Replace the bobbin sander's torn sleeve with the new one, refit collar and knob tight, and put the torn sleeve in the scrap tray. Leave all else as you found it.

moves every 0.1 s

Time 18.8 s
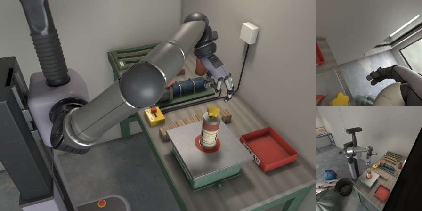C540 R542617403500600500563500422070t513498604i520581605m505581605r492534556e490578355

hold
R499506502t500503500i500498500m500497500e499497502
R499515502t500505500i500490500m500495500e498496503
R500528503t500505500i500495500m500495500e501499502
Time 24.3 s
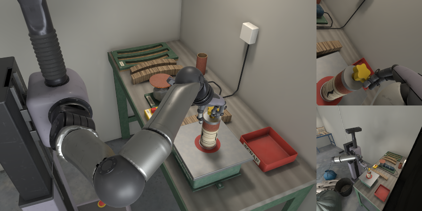C540 R538635393500600501588499547041t513511604i519559604m505569605r492534555e481602317

R514502526499507500500i500510500
R504501536499507500500i502513501m501499500
R491501540499506500500i502514501
R479500540499506500500i503506501
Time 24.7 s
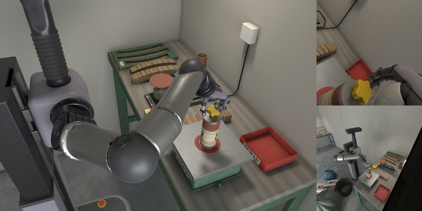C540 R541636403500600500592500540049t513511604i519573605m505571605r492534555e485595324

R472499525500506500500i502500500
R471499509500507500500i501495500
R475499492500507500500i501494500m500496500
R482500482500507500500i500495500m499495500e491509484
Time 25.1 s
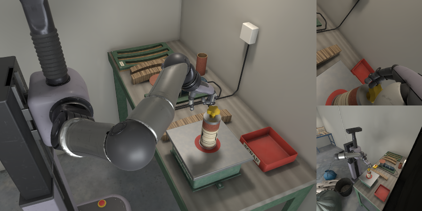C540 R532635407500600500594500534047t513511604i520569605m507571605r492534555e485591327

R492500472500507500500m499494500
R503500467500507500500
R515501467499507501500m498499500
R523502475499507501500m498503501
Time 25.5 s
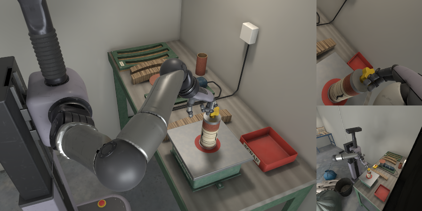C540 R532635397501600501596499527041t513511604i520563605m506564605r492534555e482596320

R527502491499507501500m499503500
R526502506499507501500i500507501m500503500
R520501521499507501500i500509501
R513501533499507500500i502513501
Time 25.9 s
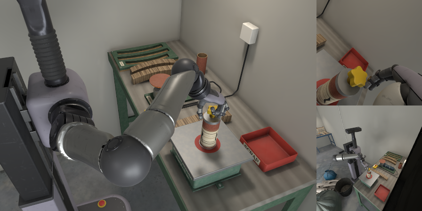C540 R539635396500600500598500519041t513511604i516562605m505567605r492534555e484595323

R502501541500506500500i502514501
R490501545500506500500i505507500
R480499533500506500500
R474499517500506500500i501496500m501495500
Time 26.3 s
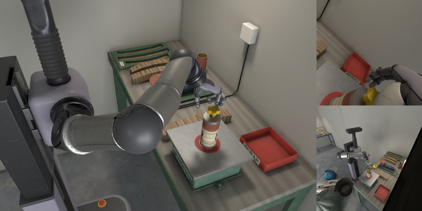C540 R537635409500600500599500512049t513511604i521574605m505571605r492534555e488588334

R474499499500506500500i500494500m500494500
R477499486500506500500m500495500
R485499475500507500500m499494499
R494499467500507500500m498495499
